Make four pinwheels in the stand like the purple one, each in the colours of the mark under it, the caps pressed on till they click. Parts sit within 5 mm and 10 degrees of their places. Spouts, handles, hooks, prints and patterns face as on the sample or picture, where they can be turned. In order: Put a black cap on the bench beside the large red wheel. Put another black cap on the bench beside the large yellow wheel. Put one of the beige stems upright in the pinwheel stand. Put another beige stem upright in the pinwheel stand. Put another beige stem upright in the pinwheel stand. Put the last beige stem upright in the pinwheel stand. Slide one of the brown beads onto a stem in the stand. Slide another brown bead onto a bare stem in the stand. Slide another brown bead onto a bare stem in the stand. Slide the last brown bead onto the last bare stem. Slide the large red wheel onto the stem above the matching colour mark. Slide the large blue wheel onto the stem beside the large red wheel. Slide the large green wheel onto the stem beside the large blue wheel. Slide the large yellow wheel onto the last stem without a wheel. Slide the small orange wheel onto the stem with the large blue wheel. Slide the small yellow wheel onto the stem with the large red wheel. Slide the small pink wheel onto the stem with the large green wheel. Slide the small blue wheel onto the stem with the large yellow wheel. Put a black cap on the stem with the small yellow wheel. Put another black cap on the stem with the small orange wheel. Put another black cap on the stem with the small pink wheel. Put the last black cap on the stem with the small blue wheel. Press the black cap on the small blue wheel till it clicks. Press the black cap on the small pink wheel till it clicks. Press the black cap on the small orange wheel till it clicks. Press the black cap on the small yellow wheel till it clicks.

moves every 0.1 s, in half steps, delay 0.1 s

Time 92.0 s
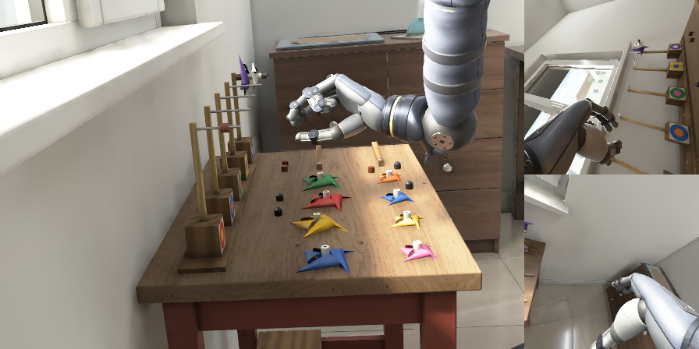C517 R596492651500600500424500565096t515488623i521606624m504606625r487607622l472604602e682483656 L513553491407536505520563425020t515471624i523435625m506435625r490460566l479461560e557482428

L542522584499500463500
L539522584499500463500
L539522584499502463500e483534527
L538524586499502463500e478538536
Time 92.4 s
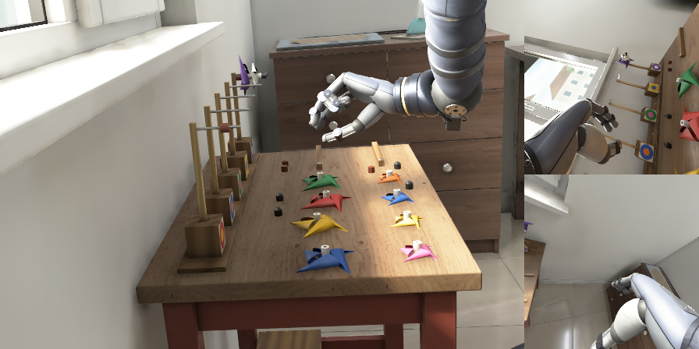C517 R596492651500600500424500565096t515488623i521606624m504606625r487607622l472604602e682483656 L523559509420560504537554425020t515471624i523435625m506436625r490460566l479461560e555488431

L537524587498500465500
L537524585496500463500
L537524585498500462500
L535524583499498463500
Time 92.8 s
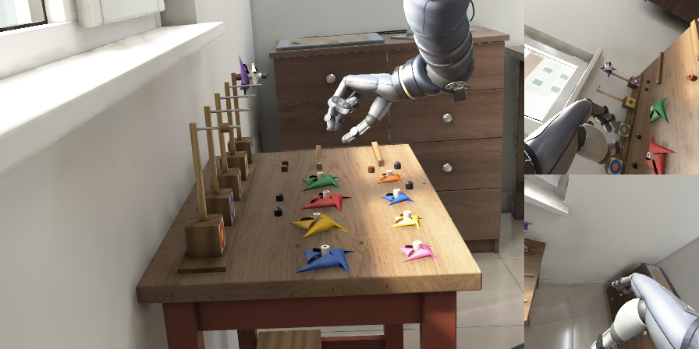C517 R596492651500600500424500565096t515488623i521606624m504606625r487607622l472604602e682483656 L532566528440580503550540424020t515471624i523435625m506436625r490460566l479461560e551498440

L535528583499498463500e478544565
L535530580499500463500e478536567
L532530578499500463500
L530530577498500465500
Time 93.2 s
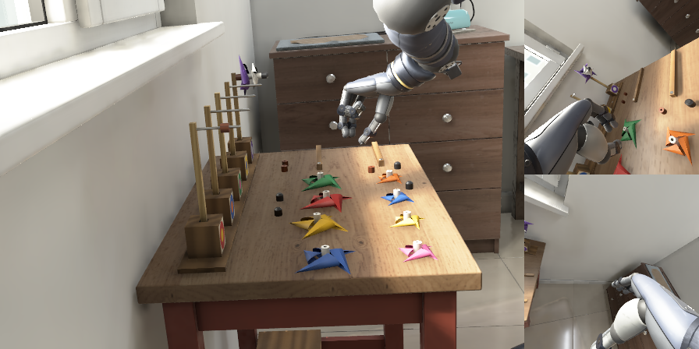C517 R596492651500600500424500565096t515488623i521606624m504606625r487607622l472604602e682483656 L541572547465593502560524424020t515471624i523435625m506436625r490460566l479461560e546507454

L528532570498500465500
L524532562500498466500
L517530542499498473500
L508526522500500482500
